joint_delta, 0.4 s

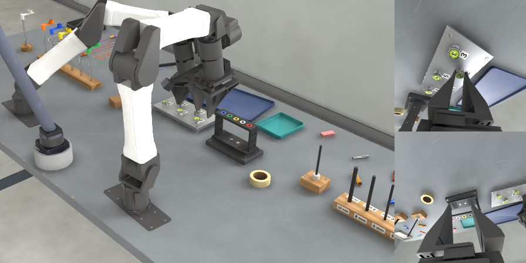R joints 10 -3 97 76 92 10, 308 -256 163, 17 0 -99, 1 100 0, 42. L joints 38 51 49 69 87 -27, 449 14 38, 12 -15 -98, 91 42 4, 19. Camera -579 -1245 885, 57 65 -51, 76 -65 3

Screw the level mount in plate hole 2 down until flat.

L532493518541521051498
